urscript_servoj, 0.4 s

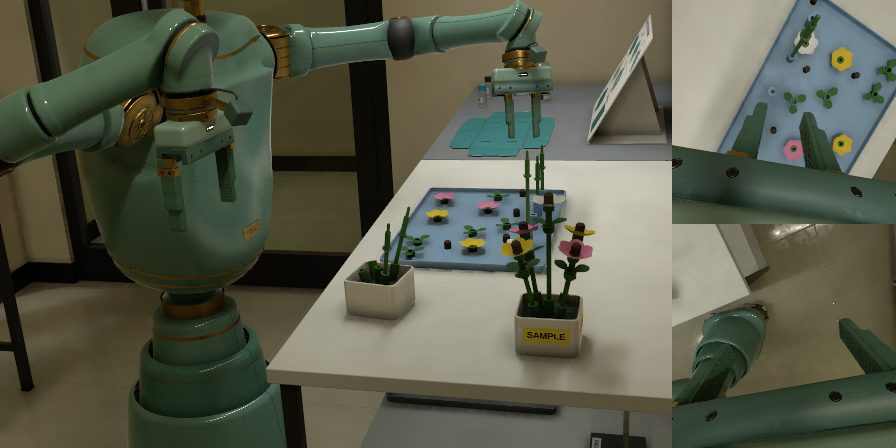R joints 162 87 -129 116 158 -141 85, 361 -441 1083, 0 0 -100, 0 -100 0, 110. L joints 95 55 -77 77 132 -101 -13, 583 335 994, 12 -34 -93, -91 -41 3, 36. Torso joints 284. Base. Camera 1047 -1427 1457, -42 84 -33, 90 42 -8
servoj([2.8199, 1.5182, -2.2431, 2.0269, 2.7620, -2.4682, 1.4894]) # right
rq_move(0) # right
servoj([1.6550, 0.9679, -1.3523, 1.3510, 2.3101, -1.7557, -0.2289]) # left
rq_move(172) # left
set_torso([0.284])
set_base([0.000, 0.000, 0.0000])

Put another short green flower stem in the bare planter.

servoj([1.5846, 0.9739, -1.3150, 1.1841, 2.2729, -1.7499, -0.4461]) # left
